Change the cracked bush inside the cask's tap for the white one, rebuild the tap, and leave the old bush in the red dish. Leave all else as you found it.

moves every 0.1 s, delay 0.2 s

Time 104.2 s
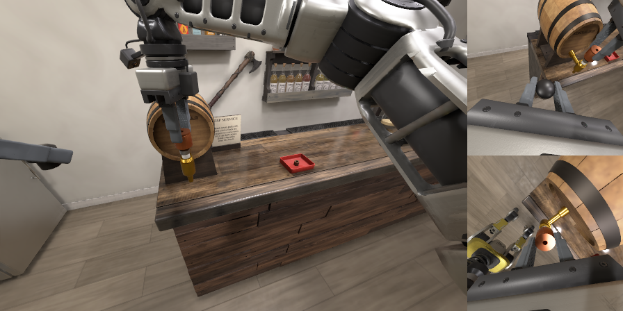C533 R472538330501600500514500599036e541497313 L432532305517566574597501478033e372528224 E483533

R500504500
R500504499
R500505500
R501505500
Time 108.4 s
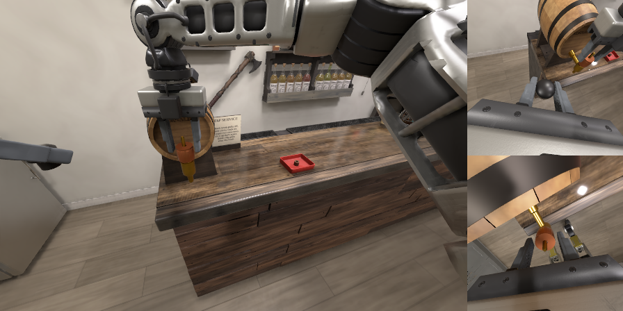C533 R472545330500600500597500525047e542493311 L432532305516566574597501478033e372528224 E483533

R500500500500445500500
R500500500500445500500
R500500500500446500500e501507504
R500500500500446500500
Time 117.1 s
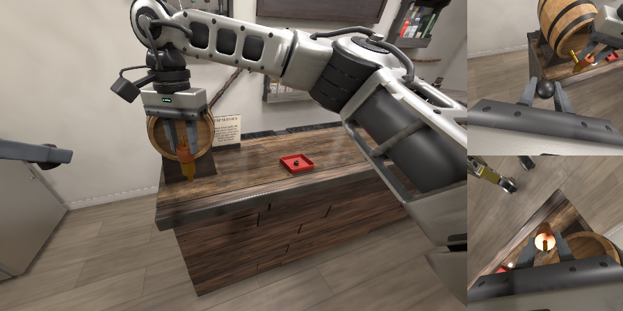C533 R472546330500600500410500544037e542505318 L432532305516566574597501478033e372529224 E483533

R499500500500555501500
R499500500500554500500
R499500500500554500500e500489495
R499500500500555500500
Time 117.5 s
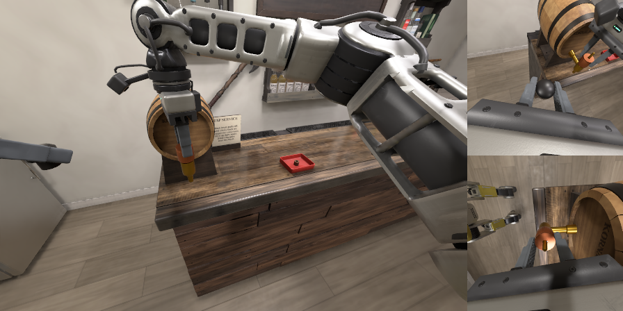C533 R472546330500600500473500596037e542502316 L432532305516566574597501478033e372528224 E483533

R499500500500555500500
R499500500500554500500
R499500500500554500500
R499500500500555501500e500488492
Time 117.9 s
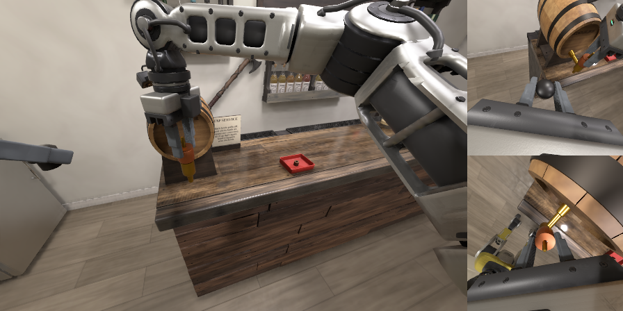C533 R472546330500600500552500585037e542498314 L432533305517566574597501478033e372529224 E483533

R499500500500555501500
R499500500500554500500
R499500501500554500500
R500500500500555500500
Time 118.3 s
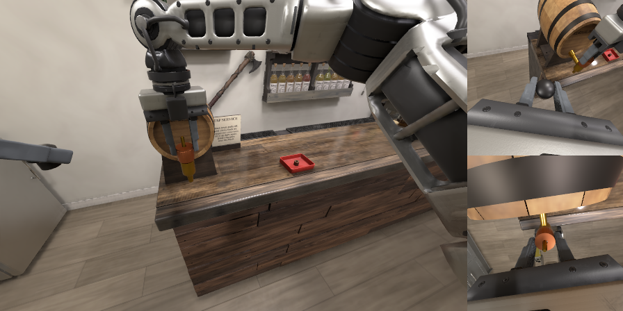C533 R472546330500600500596500529037e542494312 L432532305516566574597501478033e372528224 E483533

R500500500500555500500
R500500500500554500500e497487489
R500500500500550500510
R500500500500532500500
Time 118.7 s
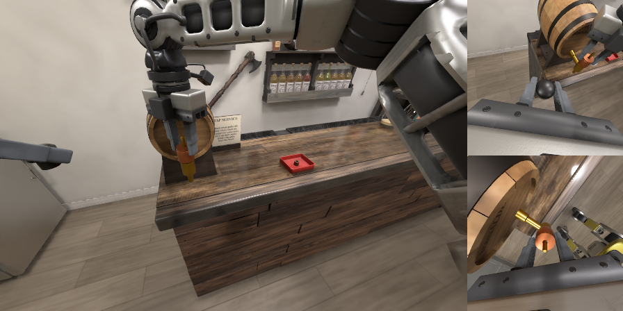C533 R472546330500600500586500449037e541489308 L432532305516566574597501478033e372528224 E483533

hold
hold
R500500500500496500500
R500500500500477500500
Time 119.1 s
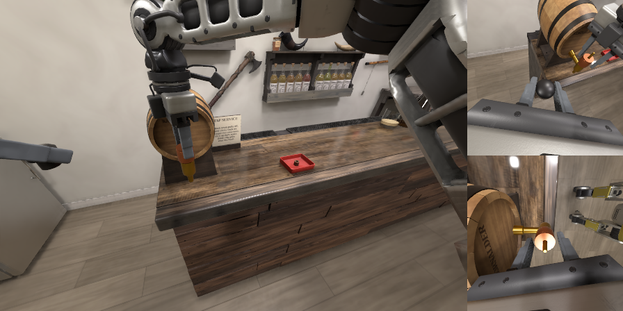C533 R472546330500600500552500415047e540486306 L432532305517566574597501478033e372528224 E483533

R500500501500456500500
R500500501500447500500
R500500500500446500500
R500500499501446500500
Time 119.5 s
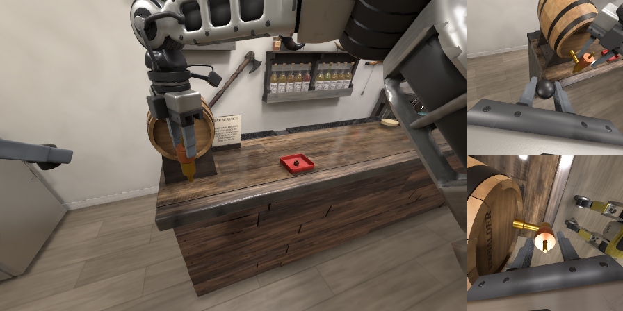C533 R472546330500600500578500437047e541488308 L432532305517566574597501478033e372528224 E483533

R500500500501446500500
R500500500500445500500e501508506
R500500500500445500500
R500500500500446500500
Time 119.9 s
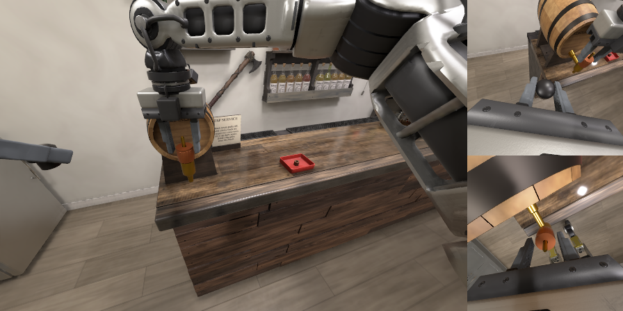C533 R472546330500600501599500514047e542494312 L432532305517566574597501478033e372528224 E483533

R500500500500446500500
R500500500500446500500
R500501500500446500500
R500501500500445500500
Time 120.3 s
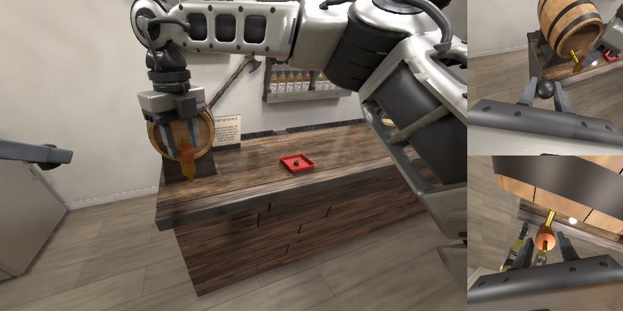C533 R472546330500600500556500583047e542498314 L432533305517566574597501478033e372528224 E483533

R500500500500445500500e499506503
R500500500501446500500
R500500500501446500500
R501500500500445499500
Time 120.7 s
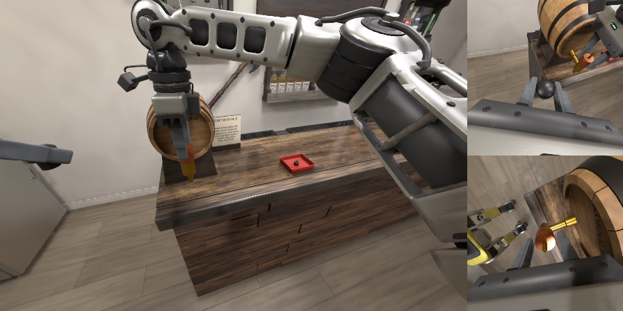C533 R472546330499600500467500594047e542503317 L432533305516566574597501478033e372529224 E483533

R500500500500445499500
R500500500500446500500
R500500500500446500500
R500500500500445500500
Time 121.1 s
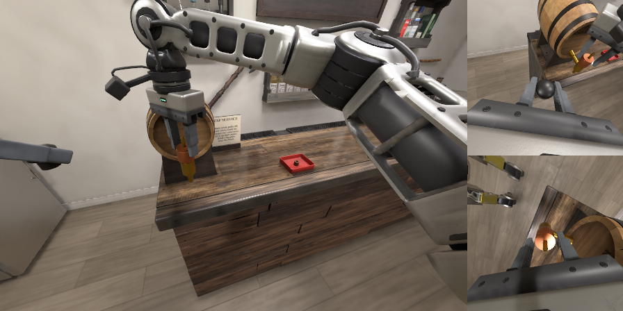C533 R472546330500600500408500539047e542507319 L432532305516566574597501478033e372528224 E483533

R500501500500449500500
R500500500500469500500
R500500500500489500500
hold
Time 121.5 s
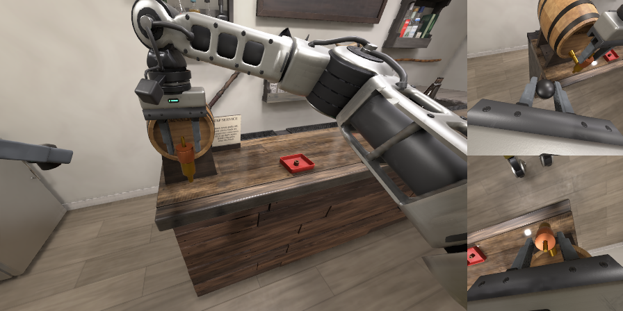C533 R472546330499600500406500465047e541510320 L432532305517566574597501478033e372528224 E483533

R500500500500500500460
R500500500500501500460
R500500500500501500490
R500500500500500500490
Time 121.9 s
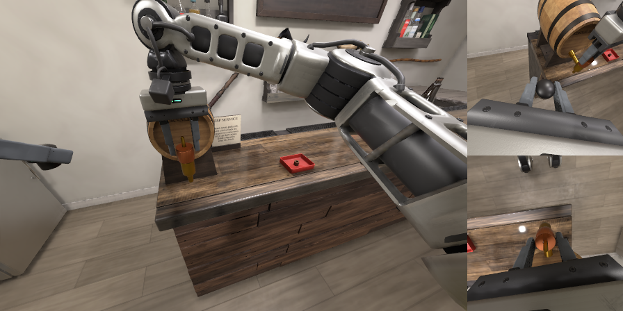C533 R472546330499600500408499461036e541510320 L432532305517566574597501478033e372528224 E483533

R500500500500500500490
Re500497499
hold
hold
hold
